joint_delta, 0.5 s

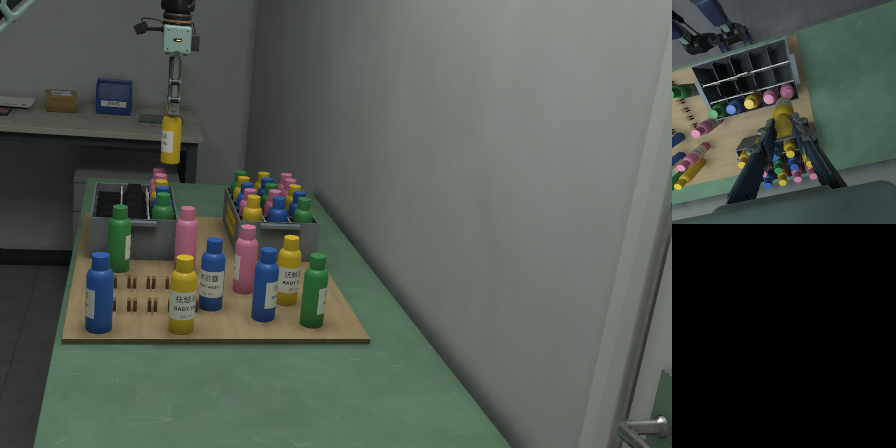R joints -23 40 28 63 -18 81 46, 503 366 307, 1 0 -100, -2 100 0, 27. Torso joints 407. Base. Camera 425 -1547 609, 24 93 -28, 97 -22 11

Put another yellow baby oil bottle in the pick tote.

R477427509663520414570473 B500500500
